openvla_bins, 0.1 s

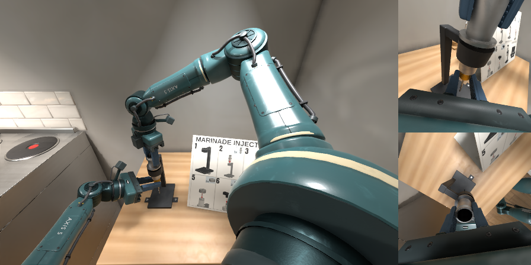R -166 96 528, 0 86 52, 74 34 -57, 34. L -171 194 583, 75 3 67, 59 42 -69, 24. Base. Head -49 32. Camera 1354, 0 -85 -52

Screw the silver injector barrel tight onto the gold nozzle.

128 128 128 128 159 146 101 128 128 128 128 128 128 1 128 128 128 128 128
